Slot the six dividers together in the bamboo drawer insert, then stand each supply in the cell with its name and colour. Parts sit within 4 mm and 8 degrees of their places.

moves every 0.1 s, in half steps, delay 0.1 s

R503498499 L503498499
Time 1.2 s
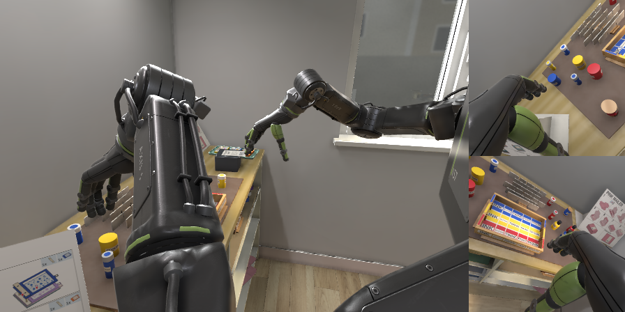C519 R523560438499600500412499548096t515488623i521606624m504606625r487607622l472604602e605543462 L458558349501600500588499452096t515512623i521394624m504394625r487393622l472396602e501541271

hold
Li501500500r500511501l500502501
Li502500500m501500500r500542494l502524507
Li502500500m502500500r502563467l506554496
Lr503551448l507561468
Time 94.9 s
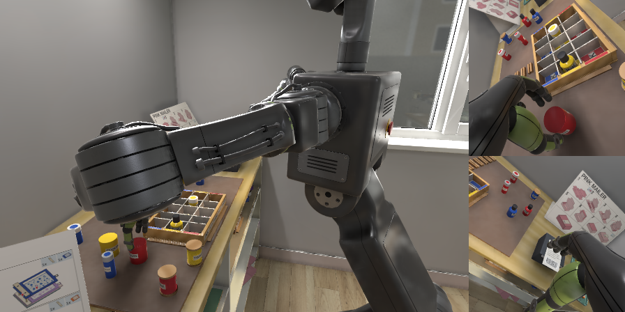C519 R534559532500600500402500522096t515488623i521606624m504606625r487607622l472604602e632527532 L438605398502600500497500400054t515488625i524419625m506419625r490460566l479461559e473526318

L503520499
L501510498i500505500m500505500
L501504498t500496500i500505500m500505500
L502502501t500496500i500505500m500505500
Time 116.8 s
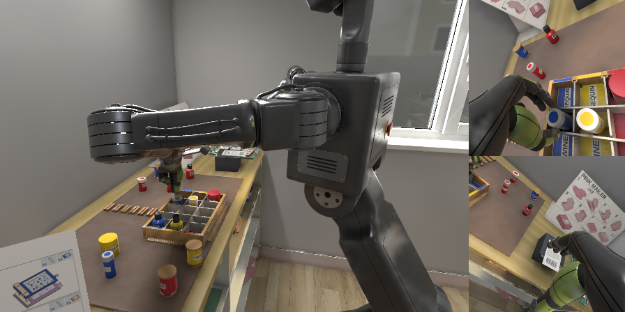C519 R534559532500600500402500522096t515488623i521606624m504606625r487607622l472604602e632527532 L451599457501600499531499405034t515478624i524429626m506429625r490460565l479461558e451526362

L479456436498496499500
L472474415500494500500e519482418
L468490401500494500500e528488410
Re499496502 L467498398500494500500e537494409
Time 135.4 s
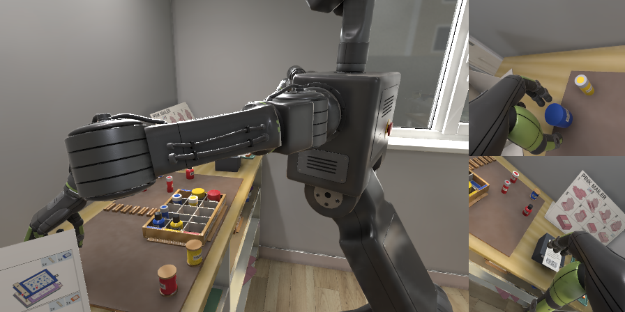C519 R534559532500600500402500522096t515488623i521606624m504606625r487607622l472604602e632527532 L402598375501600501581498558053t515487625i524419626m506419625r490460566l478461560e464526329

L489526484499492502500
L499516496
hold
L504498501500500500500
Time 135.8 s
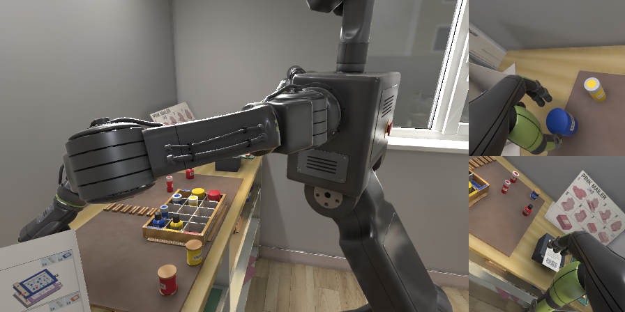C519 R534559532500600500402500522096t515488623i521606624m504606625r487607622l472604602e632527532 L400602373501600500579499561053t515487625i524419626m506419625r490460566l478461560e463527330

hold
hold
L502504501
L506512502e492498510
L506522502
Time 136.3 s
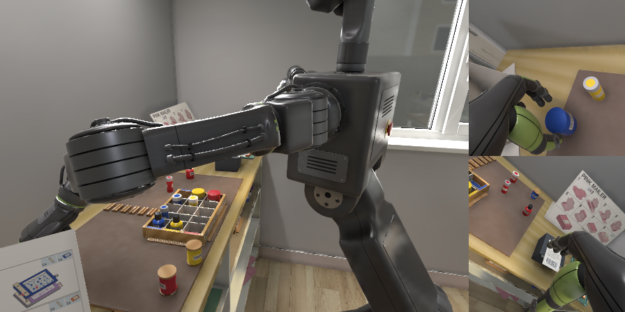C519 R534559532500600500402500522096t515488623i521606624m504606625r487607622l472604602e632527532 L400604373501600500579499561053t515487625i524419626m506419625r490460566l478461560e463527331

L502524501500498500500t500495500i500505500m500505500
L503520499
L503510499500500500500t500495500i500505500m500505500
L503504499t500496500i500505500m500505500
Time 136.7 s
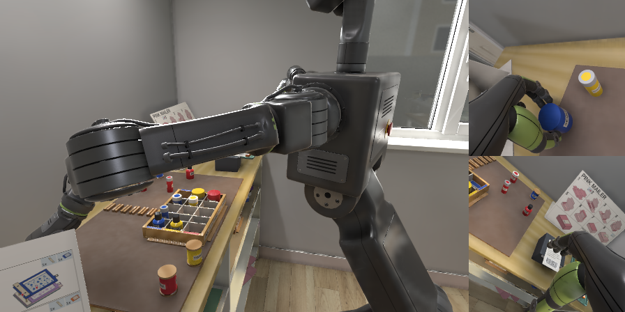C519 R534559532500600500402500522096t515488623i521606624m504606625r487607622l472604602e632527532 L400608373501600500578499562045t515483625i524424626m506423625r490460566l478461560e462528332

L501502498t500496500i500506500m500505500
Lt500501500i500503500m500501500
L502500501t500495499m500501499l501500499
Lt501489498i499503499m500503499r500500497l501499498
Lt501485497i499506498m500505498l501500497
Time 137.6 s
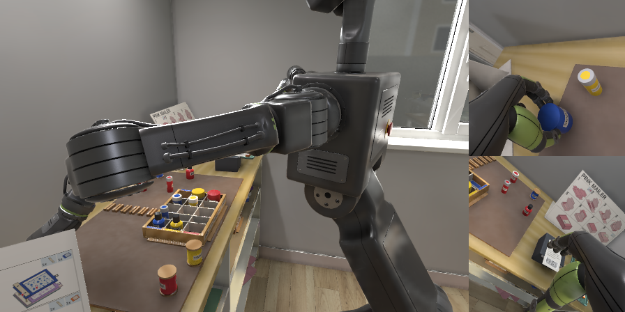C519 R534559532500600500402500522096t515488623i521606624m504606625r487607622l472604602e632527532 L401607373501600500579499562039t515480624i524427625m506426625r490460562l479461556e462527332

L520428534500516500500r500499497l500500498
L532434555500524500500
L540450568500532500500r500499497l500499498
L544464578500536500500
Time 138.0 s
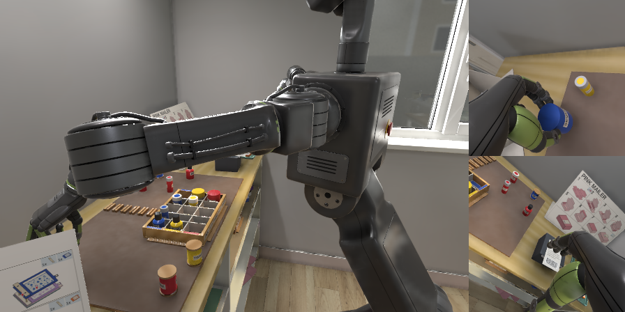C519 R534559532500600500402500522096t515488623i521606624m504606625r487607622l472604602e632527532 L405594382501600500587499550039t515480624i523427625m506427625r490460559l479461553e463525330

L545476580500536500500e488492517
L547486581500536500500r500499499l500499499e484490524
L548490583502538501500
L547492581502540501500
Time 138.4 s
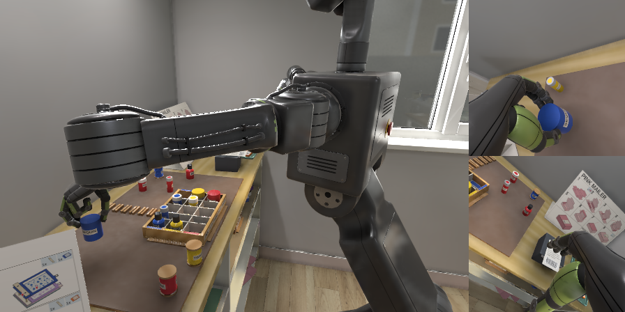C519 R534559532500600500402500522096t515488623i521606624m504606625r487607622l472604602e632527532 L415589400501600499597499524039t515480624i523427625m506427625r490459557l478459552e460523335

L547492579501538498500r499499499l500499499
L547492581501538498500
L547492581500538500500e480496542
L547492581500538500500e481494544
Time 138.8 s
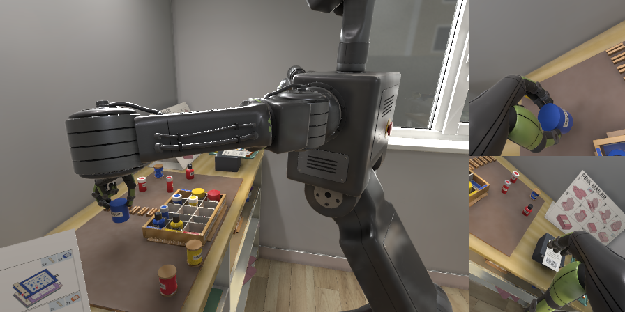C519 R534559532500600500402500522096t515488623i521606624m504606625r487607622l472604602e632527532 L425588418501600500600499495039t515480624i523427625m506427625r490458556l478458551e456523343

L547492579502538501500e483496545
L547492581503538499500e484496547
L545492580501538498500e485496552
L546490578500536500500e485498556
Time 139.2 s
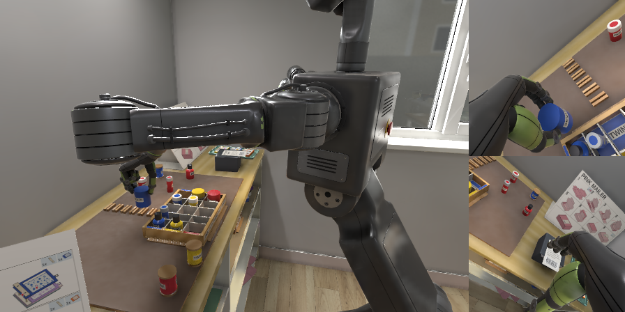C519 R534559532500600500402500522096t515488623i521606624m504606625r487607622l472604602e632527532 L435587436502600499594498467039t515480624i523427625m506427625r489458556l478458551e453522354

L547492581502538501500e488498555
L545494580502538501500e490496556
L546496578500538500500e491500558
L546500578500538500500e494504561
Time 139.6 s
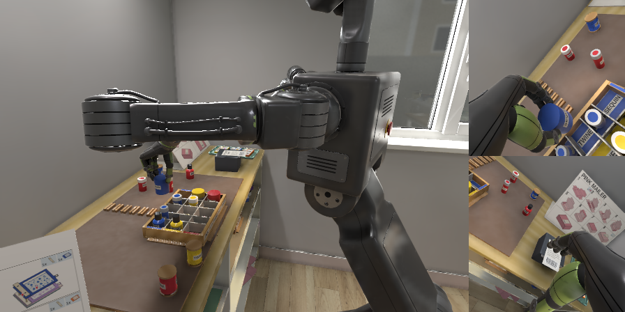C519 R534559532500600500402500522096t515488623i521606624m504606625r487607622l472604602e632527532 L444586454501600499581498442039t515480624i523427625m506427625r489458556l478458551e450522367

L544512576503536499500e497506560
L537530561503530499500
L527544545502522501500
L516546522500512500500
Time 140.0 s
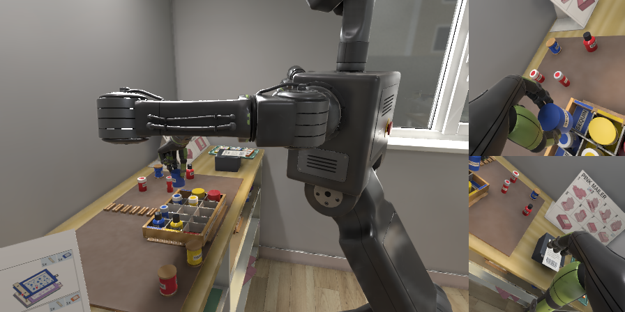C519 R534559532500600500402500522096t515488623i521606624m504606625r487607622l472604602e632527532 L453590469501600499564498424039t515480624i523427625m506427625r489458556l478458551e450525378

L506538506
L501520498
L499504496502500501500
hold
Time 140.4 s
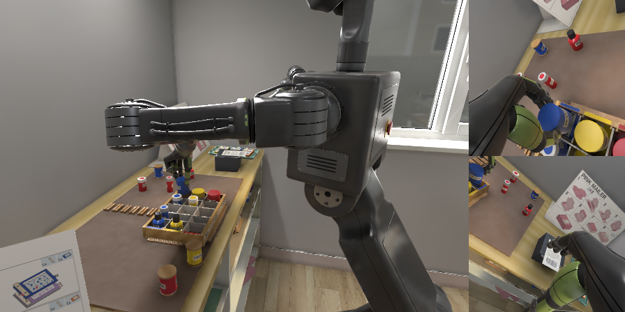C519 R534559532500600500402500522096t515488623i521606624m504606625r487607622l472604602e632527532 L454597471501600499562498421039t515480624i523427625m506427625r489458556l478458551e450528380

hold
L499504497
L497512497
L499522497
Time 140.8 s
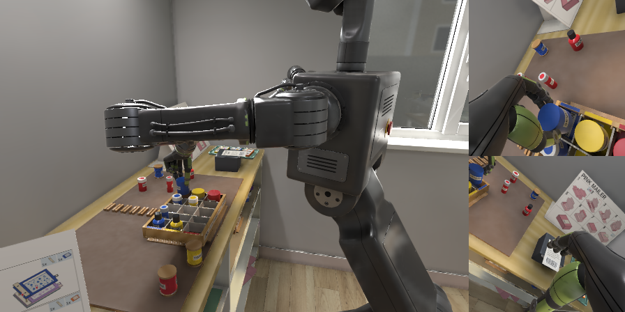C519 R534559532500600500402500522096t515488623i521606624m504606625r487607622l472604602e632527532 L454598471501600499562498421039t515480624i523427625m506427625r489458556l478458551e450529380

L501530498
L501530496
L499526496e502510507
L501518498
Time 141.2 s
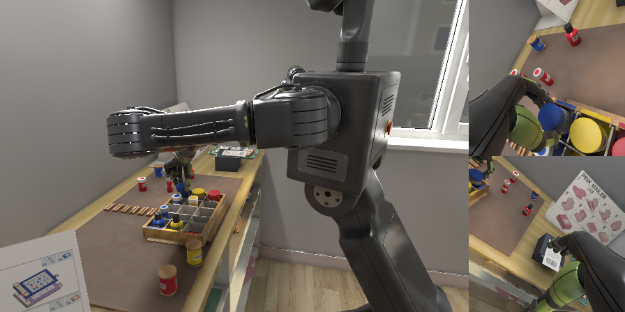C519 R534559532500600500402500522096t515488623i521606624m504606625r487607622l472604602e632527532 L454604471501600499562498421039t515480624i523427625m506427625r489458556l478458551e451533380

L501508498t500490498i500505499m500505498r500499500
L501504498t500497500i500502500m500502500
L499502497t500501500i500499500m500499500r500501500
Lt500503500i500496500m500497500r500501500
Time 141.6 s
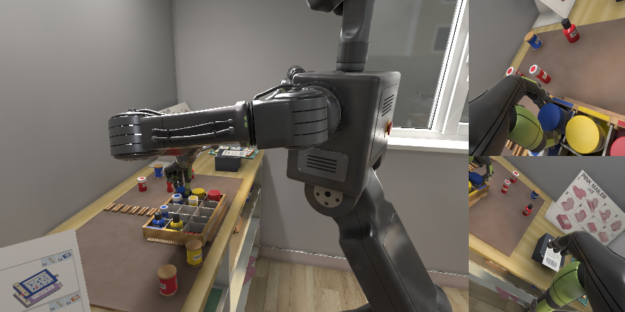C519 R534559532500600500402500522096t515488623i521606624m504606625r487607622l472604602e632527532 L453607471501600499562498421040t515481624i524427626m506426626r490457556l478458551e451533381

Lt500504500i500495500m500495500
L501498496
Lm500497500r500500503l500501501
L501496498i500499500r500501504l501502505
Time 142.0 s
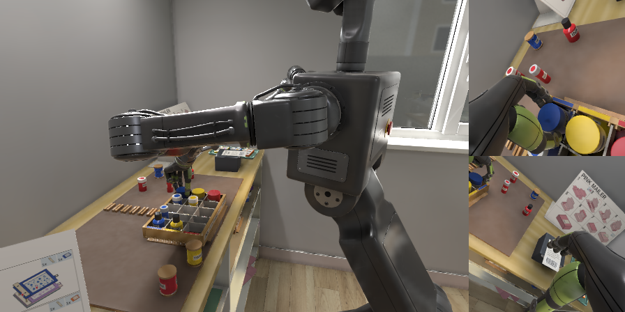C519 R534559532500600500402500522096t515488623i521606624m504606625r487607622l472604602e632527532 L453607471501600499562499421049t515485624i524422626m506422626r490458556l478458551e451533381

L501484498r500501508l501501504
L501468498t500494500i500506500m500505500r500501508l501502507
L496448492500498500500i500506500
L491436484500496500500i500506500m500505500
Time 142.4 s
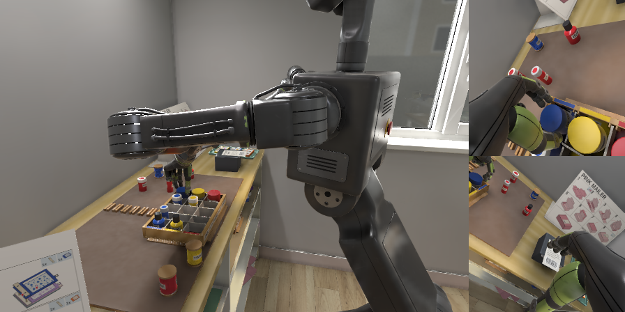C519 R534559532500600500402500522096t515488623i521606624m504606625r487607622l472604602e632527532 L454603471501600499562498421044t515483625i524425626m506423626r490460565l479461557e451530380

L473442466500492500500t500495500i500504500m500505500
L459460446500488500500m500502499e498474449
L445478431500486500500i500501500m500502500e501478435
L436492422500482500500m500501500e504486430
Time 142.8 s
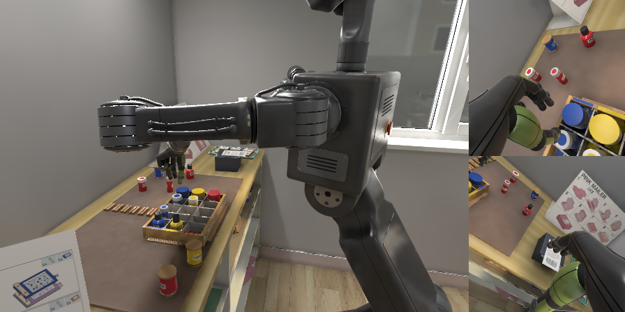C519 R534559532500600500402500522096t515488623i521606624m504606625r487607622l472604602e632527532 L447592463501600499567499426034t515477625i524430626m506428625r490460566l479461559e450525369

L434500419500482500500
L434500419500482500500
L434502419500480500500
L434502419500480500500
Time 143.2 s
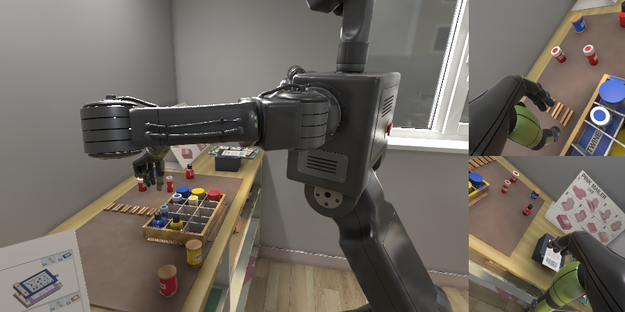C519 R534559532500600500402500522096t515488623i521606624m504606625r487607622l472604602e632527532 L432592446501600500577499436033t515477625i524430626m506429625r490460566l479461559e453525353

L436502420500480500500
L436502422500482500500e516492453
L434502419500482500500
L434500419499480502500
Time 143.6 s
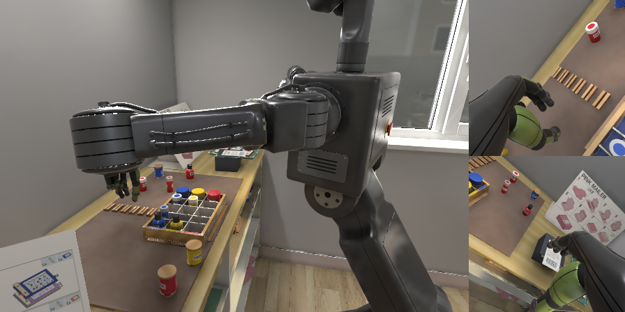C519 R534559532500600500402500522096t515488623i521606624m504606625r487607622l472604602e632527532 L420593431502600500584499446033t515477625i524430626m506429625r490460566l479461559e456524345

L436502420499480502500
L436504422500482500500
L434502419500482500500
L434500419500480500500
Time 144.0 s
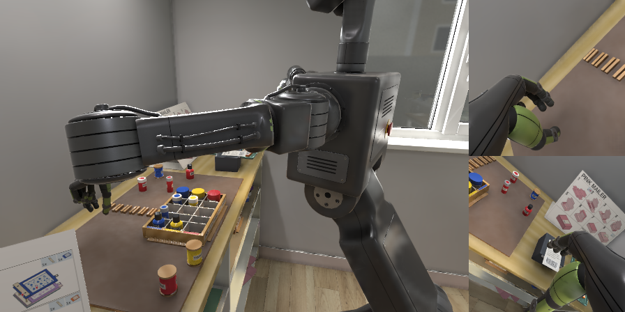C519 R534559532500600500402500522096t515488623i521606624m504606625r487607622l472604602e632527532 L404594411502600501592499460033t515477625i524430626m506429625r490460566l479461559e460525335

L436502422500480500500e506496487
L437504424499482502500e504496493
L443506430499484502500e501502498
L454512441500486500500e500504500
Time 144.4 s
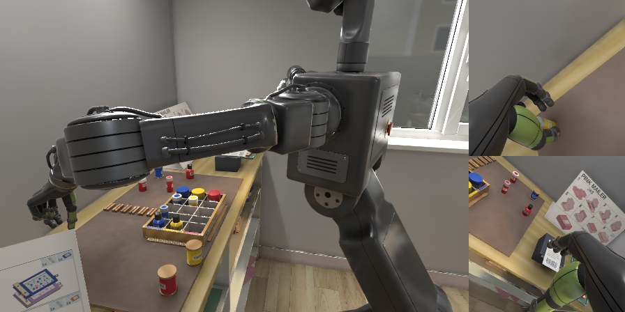C519 R534559532500600500402500522096t515488623i521606624m504606625r487607622l472604602e632527532 L389595395501600501596499474033t515477625i524430626m506429625r490460566l479461559e462525333

L472518463500490500500
L487522481
L497514495
hold
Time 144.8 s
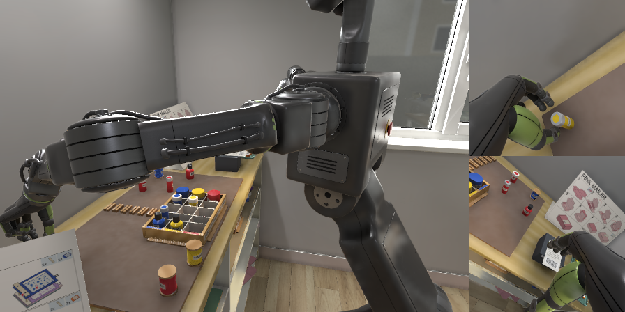C519 R534559532500600500402500522096t515488623i521606624m504606625r487607622l472604602e632527532 L384599388502600501598498479033t515477625i524430626m506429625r490460566l479461559e461526334

hold
hold
hold
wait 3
L501504503
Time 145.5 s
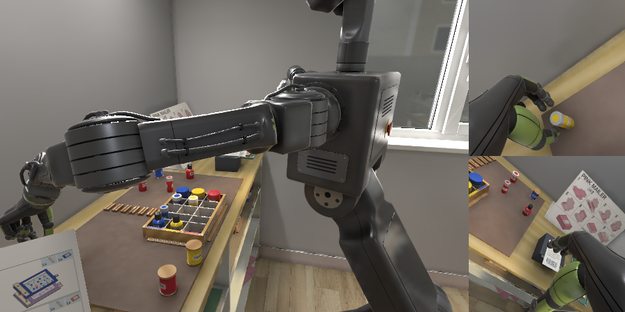C519 R534559532500600500402500522096t515488623i521606624m504606625r487607622l472604602e632527532 L384600388501600501598499479033t515477625i524430626m506429625r490460566l479461559e461526334

L501514503
L502524501499500502500
L503528499t500495500i500506500m500505500
L502520501
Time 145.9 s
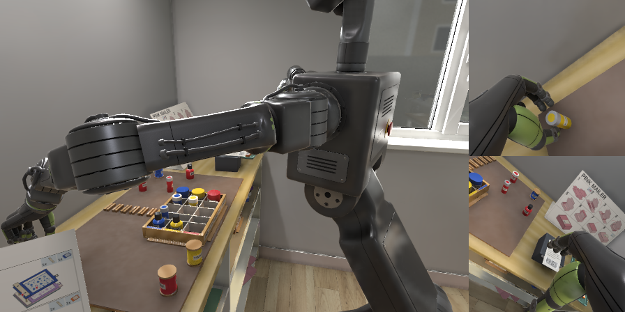C519 R534559532500600500402500522096t515488623i521606624m504606625r487607622l472604602e632527532 L384604388501600500598499479031t515476625i524431626m506430625r490460566l479461559e460527335

L502512501t500495500i500506500m500505500
L503506499t500495500i500506500m500505500
L503502499t500495500i500506500m500505500
Lt500500499i500506500m500499500
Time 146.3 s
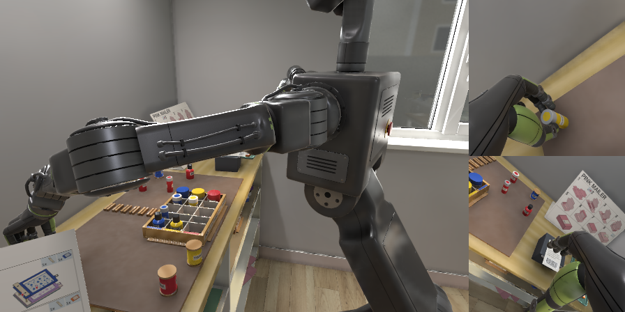C519 R534559532500600500402500522096t515488623i521606624m504606625r487607622l472604602e632527532 L384606388501600501598500479019t515471625i524438626m506436626r490460566l479461559e460528336

Lt500496499i499502499m500502499
Lt501490497i499503498m500504498r500500498l500499499
Lt501489497i499503498r500500497l501500497
L503496499l501499497
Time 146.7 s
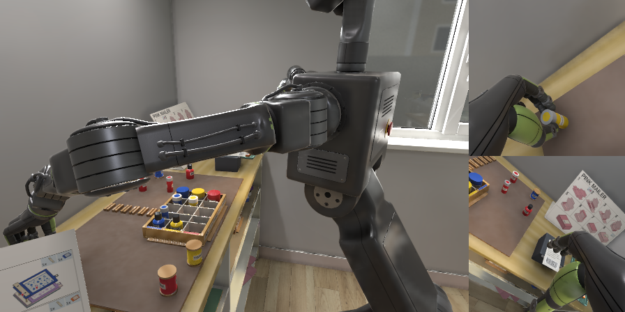C519 R534559532500600500402500522096t515488623i521606624m504606625r487607622l472604602e632527532 L384607388501600500598499479018t515470624i524438625m506436625r490460565l479461558e460528336

L503482499i499505499r500500497
L506464502t501492498m500505498r500500497l501499498
L523444512500506500500l500500498
L542432525500514500500r500500497l500500498
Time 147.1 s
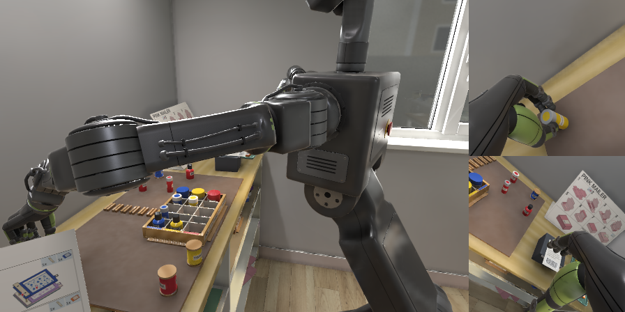C519 R534559532500600500402500522096t515488623i521606624m504606625r487607622l472604602e632527532 L386600389501600500598499478018t515470624i524438626m506436625r490460561l479460555e461526333

L566438537500522500500
L583454547500528500500t501490497i499505498r500499497l500499498
L592470552500530500500t501489497i499506498m500506498l500499498
L594478554500530500500t501487497r500499498e509492484
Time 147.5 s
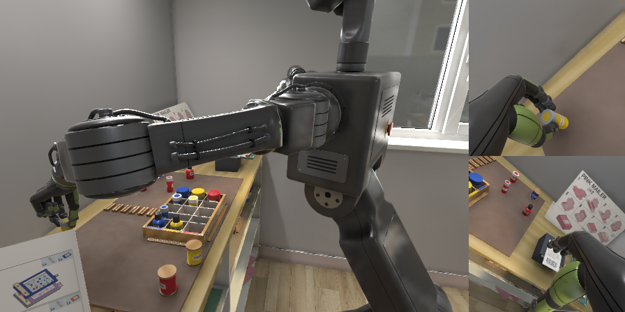C519 R534559532500600500402500522096t515488623i521606624m504606625r487607622l472604602e632527532 L402590399500600500592500460018t515470624i524439625m507436625r490459558l478459552e466524327

L595482555501530498500r500499498l500499499e505492491
L594486554501530498500i499506498m499506498l500499499e502496494
L596488553500532500500r500499499e500500500
L598486554500532500500t501490497r500499499e496498505
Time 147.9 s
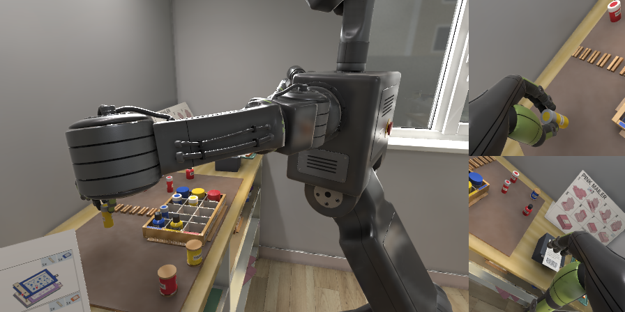C519 R534559532500600500402500522096t515488623i521606624m504606625r487607622l472604602e632527532 L422587411500600500580500440017t515470624i524439625m506436625r490458556l478458551e467523325

L595486555501530498500t500492498i499505499m500505499e492498512
L595486555501530498500e487498519
L594486554501530498500t501491497m500505498e484496524
L594486554500530500500t501491498e479494531
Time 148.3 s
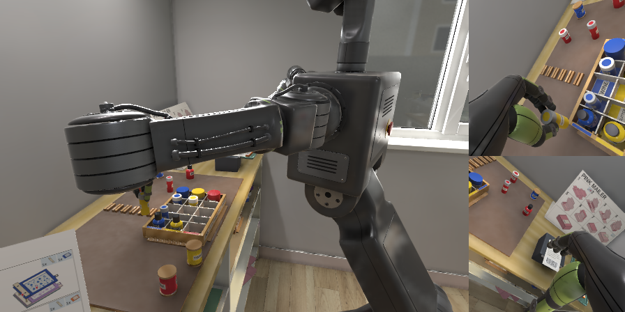C519 R534559532500600500402500522096t515488623i521606624m504606625r487607622l472604602e632527532 L443585423501600500564499423018t515470624i524439626m506436626r490457556l478458551e464522329

L589496549500530500500i499504498m500504498
L580508544501526498500m500504498
L555528531501518498500
L530548516501510498500
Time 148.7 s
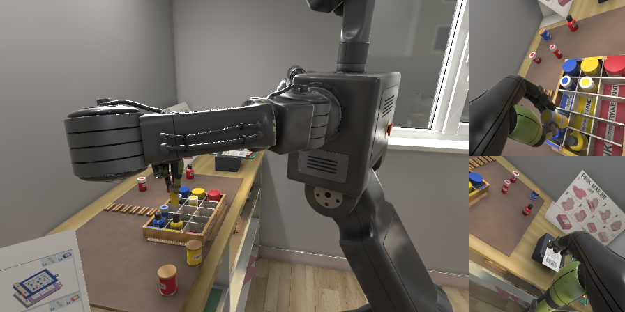C519 R534559532500600500402500522096t515488623i521606624m504606625r487607622l472604602e632527532 L459587432501600499549499413018t515470624i524439625m506436625r490457556l478458551e459523337

L513550504
L504538499
L501522496
hold
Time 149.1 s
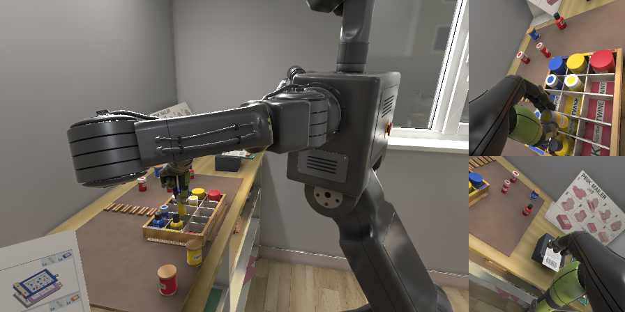C519 R534559532500600500402500522096t515488623i521606624m504606625r487607622l472604602e632527532 L461596433502600499547499412018t515470624i524439625m506436625r490457556l478458551e458527339

hold
hold
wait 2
L499498497
hold
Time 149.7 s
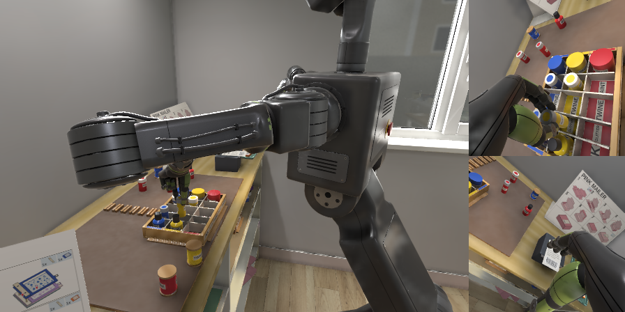C519 R534559532500600500402500522096t515488623i521606624m504606625r487607622l472604602e632527532 L460596433502600499548499412018t515470624i524439625m506436625r490457556l478458551e459527338

hold
hold
L503504499497500503500
L504512501494500506500
L504522501
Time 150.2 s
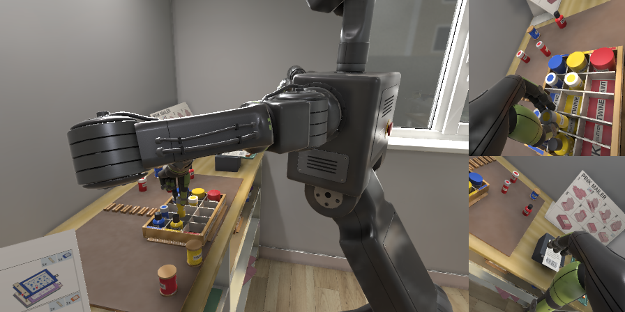C519 R534559532500600500402500522096t515488623i521606624m504606625r487607622l472604602e632527532 L460596433500600498548498412018t515470624i524439625m506436625r490457556l478458551e458528340

L503530499497500501500t500491497m500504499
L503530497e496506511
L501524496
L501518498
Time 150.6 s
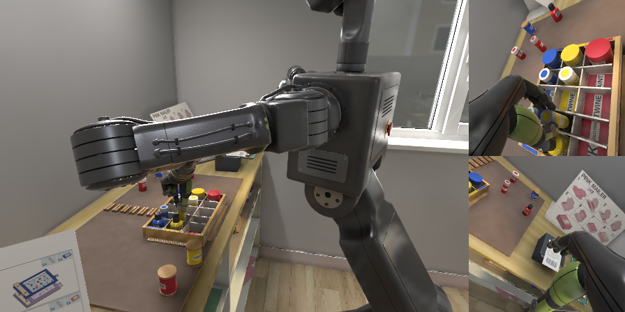C519 R534559532500600500402500522096t515488623i521606624m504606625r487607622l472604602e632527532 L461603433499600496548497412018t515470624i524439625m506436625r490457556l478458551e457529342

L503512499t500494499i500503500m500504499
L501504498t500498500i500501500m500501500
L501502498t500501500i500499500m500499500
Lt500503500i500497500m500497500
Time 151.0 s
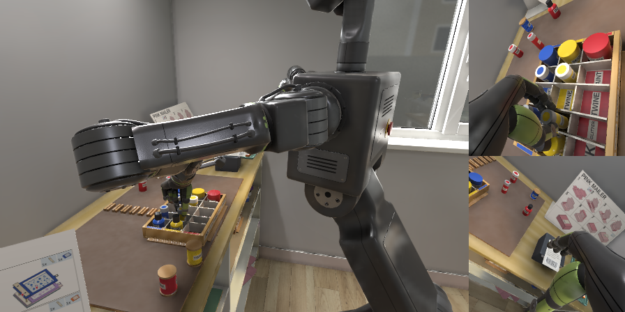C519 R534559532500600500402500522096t515488623i521606624m504606625r487607622l472604602e632527532 L461605433499600496548497412019t514471624i524438626m506435626r490457556l478458551e457530343

Lt500503500i500496500m500496500
hold
Li500496500r500501502l500501502
L501496498r500501504l501502503
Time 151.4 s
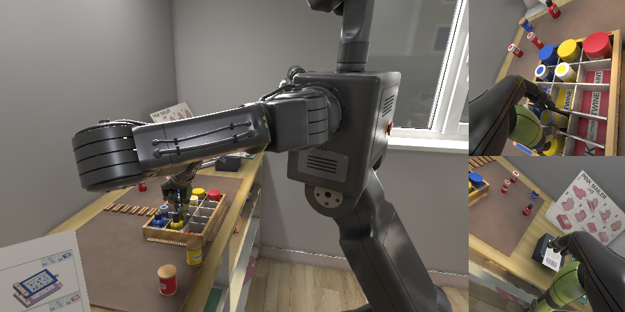C519 R534559532500600500402500522096t515488623i521606624m504606625r487607622l472604602e632527532 L461605433499600496548497412026t514474624i524434626m506431626r490457556l478458551e457530343

L501484498t501501500r500503505l501502506
L501468496t501505500i500495500m500496500r500501506
L504454489500506500500t500510500i500490500m500491500
L508450475501514498500t500509500r500499503l500500502
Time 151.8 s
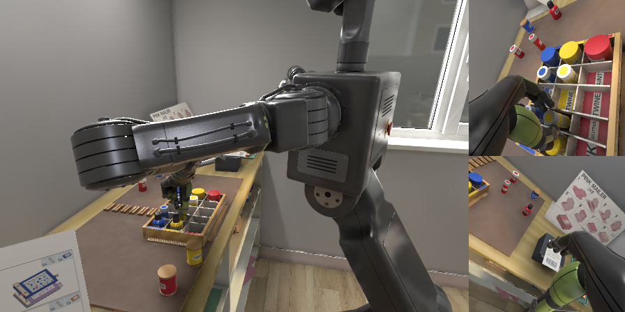C519 R534559532500600500402500522096t515488623i521606624m504606625r487607622l472604602e632527532 L461601433499600496547497412033t515477624i524429626m506429626r490460563l479460557e458528340

L517462455503522499500r500500502l500500502
L522478440503530499500r500500502
L525492432501534498500
L525502430501536498500
